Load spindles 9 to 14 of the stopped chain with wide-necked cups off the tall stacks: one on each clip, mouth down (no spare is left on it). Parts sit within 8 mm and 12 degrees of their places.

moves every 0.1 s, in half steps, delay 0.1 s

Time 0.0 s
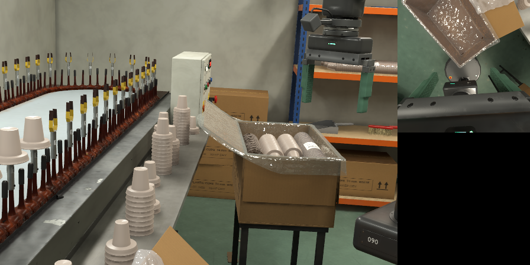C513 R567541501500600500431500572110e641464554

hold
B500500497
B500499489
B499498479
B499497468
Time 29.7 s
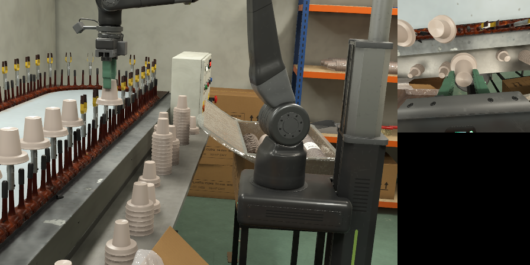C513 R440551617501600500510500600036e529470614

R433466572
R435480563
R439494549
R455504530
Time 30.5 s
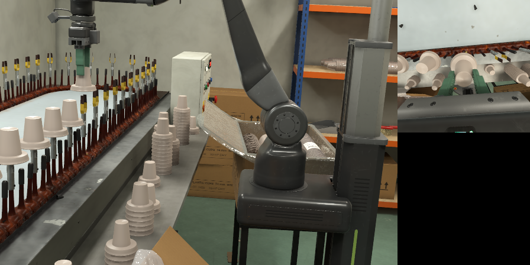C513 R421548633500600500510500600036e511478618

hold
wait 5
R504508499
R504518499
R502532499
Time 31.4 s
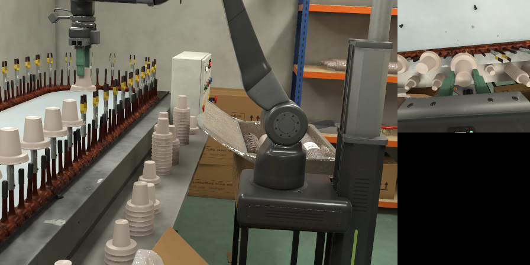C513 R421550633500600500510500600036e511478618

R500544500
R502552499
R502550501
R502542501
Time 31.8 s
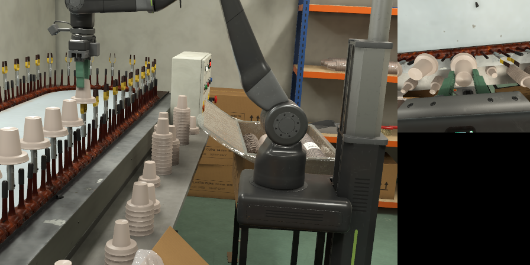C513 R421560633500600500510500600036e509479618

R502534499
R502524499
R502514499500500500530
R502506501
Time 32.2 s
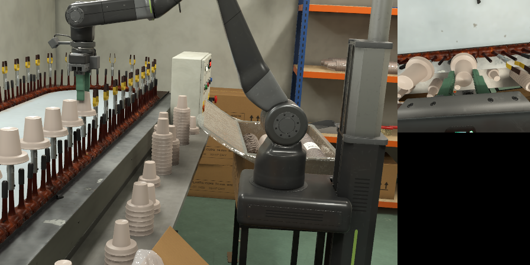C513 R421567633500600500510500600036e508480618

hold
hold
hold
hold
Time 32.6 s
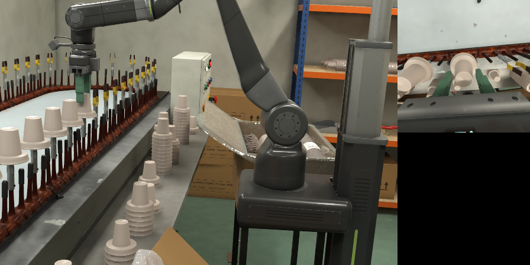C513 R421568633500600500510500600066e507480618

R502498499
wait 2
R502484499
R504464501
R508440506
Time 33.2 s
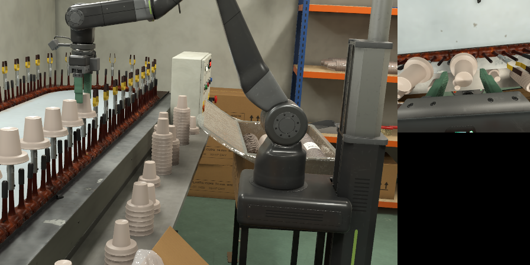C513 R421565633500600500510500600066e509479618

R513424517
R528428540
R545444562
R556472577
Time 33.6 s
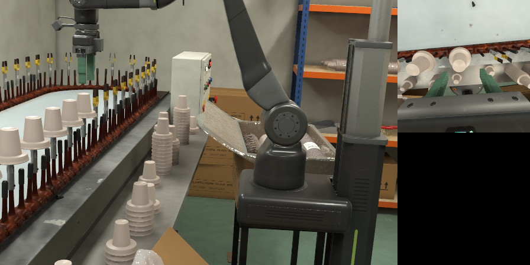C513 R425551639500600500510500600066e516475621

R560496583
R560514583
R559524581
R558532579
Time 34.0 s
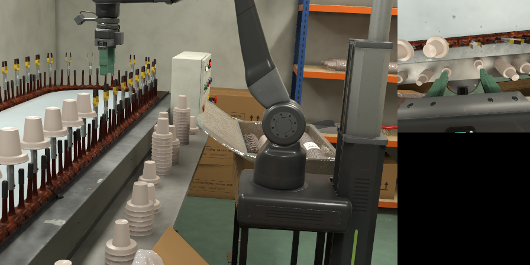C513 R438551657500600500510500600066e523472627

R558536577
R556540577
R555544575
R555546574
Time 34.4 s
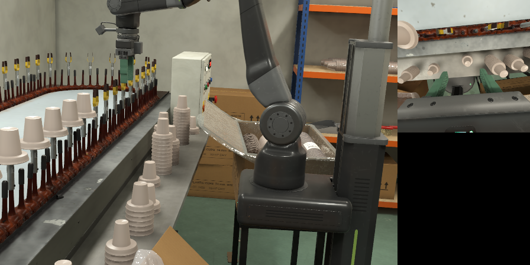C513 R450560674500600500510500600066e527472632

R554548572
R552552570
R552554570
R551554568
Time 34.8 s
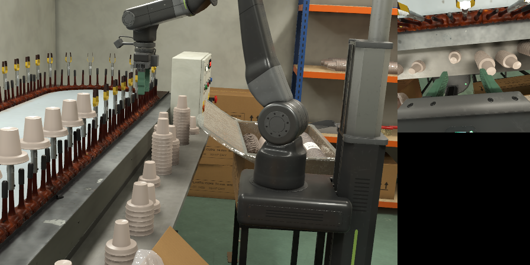C513 R461571690500600500510500600066e526473639

R549556567
R544554558
R536548546
R525536528
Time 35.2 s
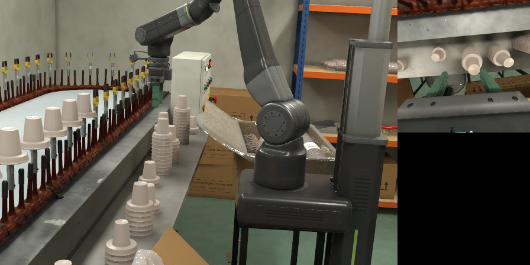C513 R471583704500600500510500600066e524476647

R513524517
R506510507
hold
hold
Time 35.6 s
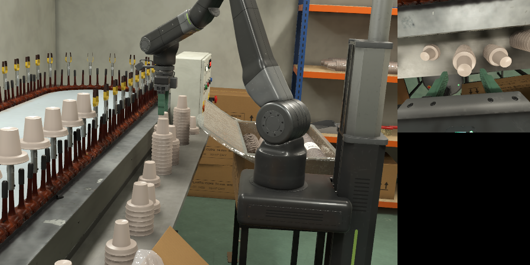C513 R474588708500600500510500600066e523477650

hold
R501500498
hold
R501504498
R502514499
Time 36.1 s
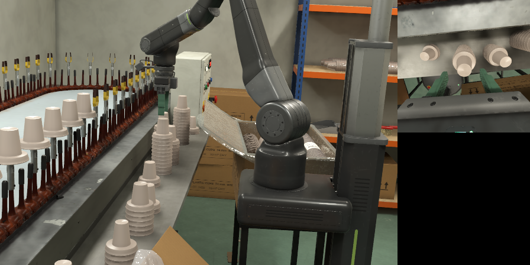C513 R474588708500600500510500600066e523477650

R502528499
R502540499
R502538499
R502526499
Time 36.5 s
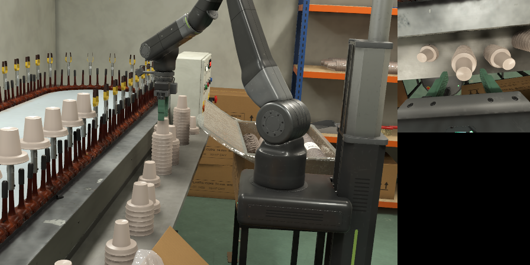C513 R474595708501600500510500600066e520479652

R501512498501500502470
hold
hold
hold
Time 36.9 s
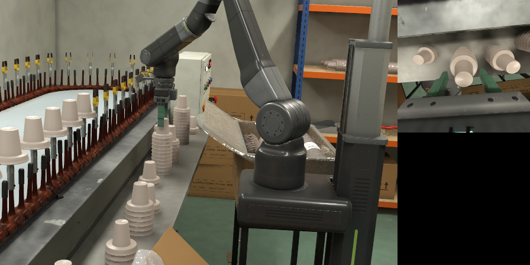C513 R474598708500600500510500600045e519480653

hold
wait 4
R501496498
hold
hold
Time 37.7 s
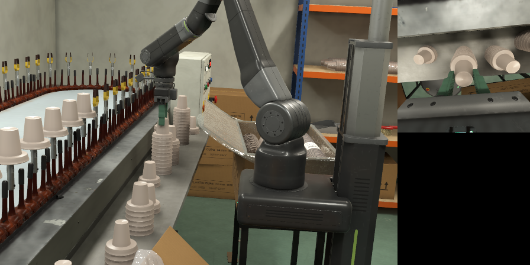C513 R474598708500600500510500600037e519480653

hold
R501484498
R501464498
R501436498
R498414494500500500495
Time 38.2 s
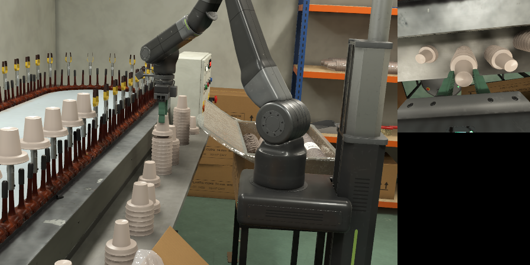C513 R474592708500600500510500600037e522477650

R489404482
R478404469
R466414454
R454424443
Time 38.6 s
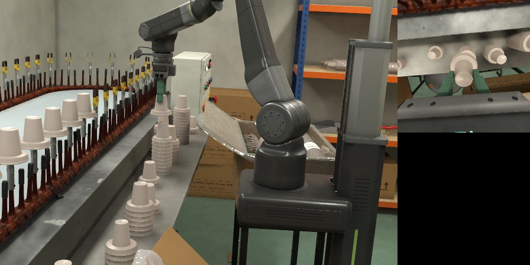C513 R470572703500600500510500600037e529473642

R445434435
R442440431
R440448430
R436454429
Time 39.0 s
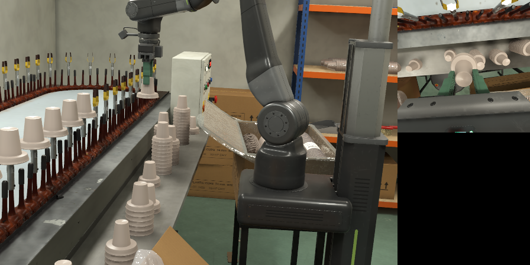C513 R458558689500600501510499600035e528472635

R433460428
R431464428
R425470430
R424476433
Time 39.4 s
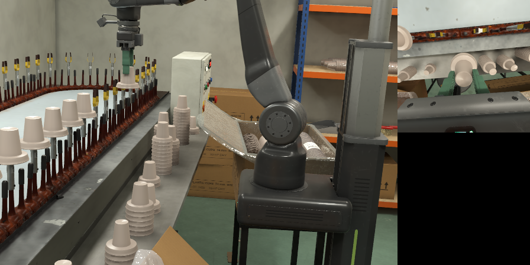C513 R443550674500600501510499600035e522473631

R427486444
R434494459
R451502475
R469506488
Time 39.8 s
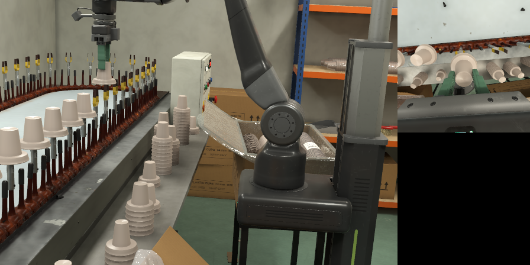C513 R427547663500600500510500600035e511478629

R487502498
R498500501
hold
hold
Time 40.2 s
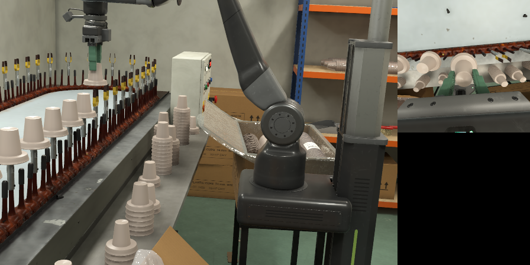C513 R424548663500600500510500600035e510479629

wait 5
R502508499
R502518499
R502532501
R502546501
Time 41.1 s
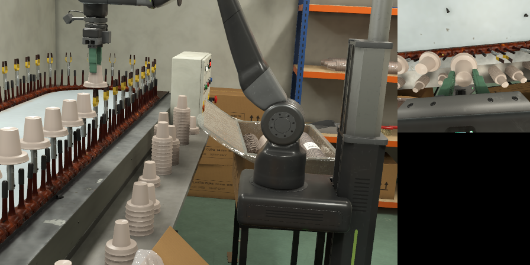C513 R424551663500600500510500600035e509479629

R502552499
R502550499
R502542499
R502534499
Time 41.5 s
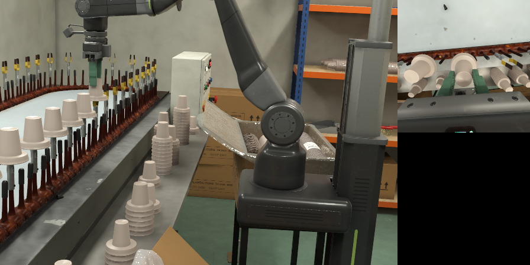C513 R424562663500600500510500600035e507481630

R502522499
R501512498500500500530
R504506499
R504504499
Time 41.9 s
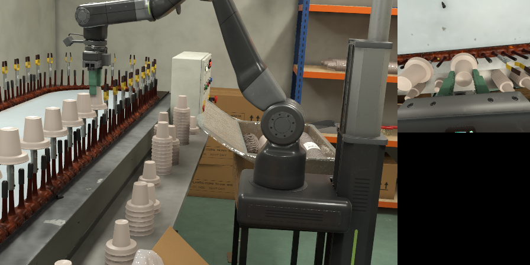C513 R424567663500600500510500600036e506481630

hold
hold
hold
hold
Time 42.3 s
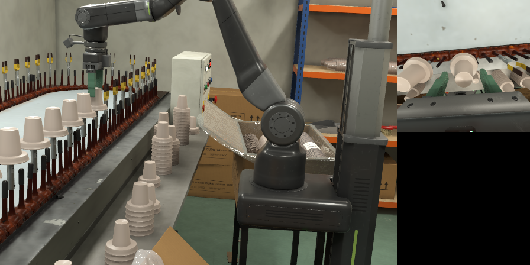C513 R424568663500600500510500600065e506481630

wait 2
R502482499
R502462499
R507438504
R517422514
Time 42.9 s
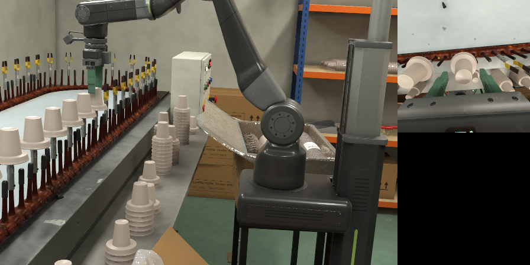C513 R424562663500600500510500600065e508480630

R539428532
R561450551
R573488564
R575520565
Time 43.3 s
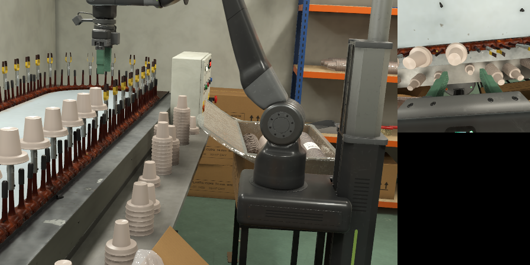C513 R434549672500600500510500600065e517476632

R573540564
R570548563
R569558559
R566562556
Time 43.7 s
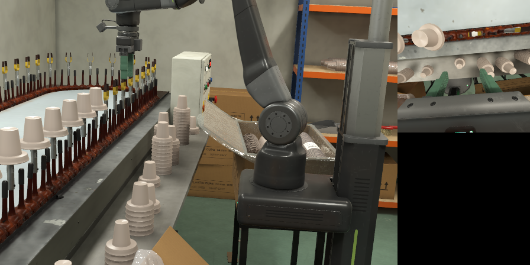C513 R449559686500600500510500600065e523474637

R564564554
R562566555
R561568553
R558570548
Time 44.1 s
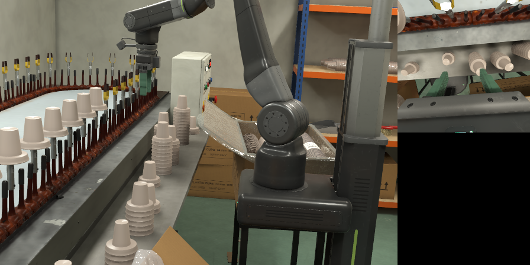C513 R463574698500600500510500600065e524475643

R550568542
R541560534
R527544521
R515528510
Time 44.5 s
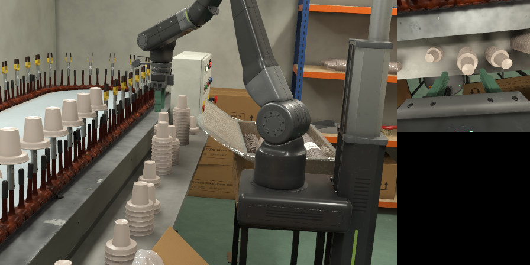C513 R473588707500600499510501600065e522477650

R507512504
hold
R501498498
hold
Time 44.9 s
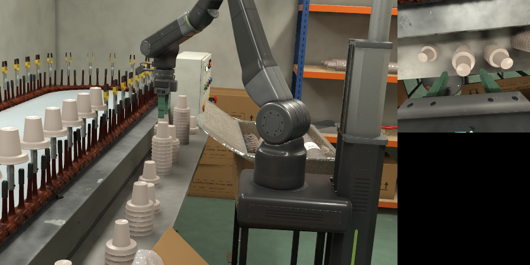C513 R474591708500600500510500600065e522478651

hold
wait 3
R501498496
hold
R501498498
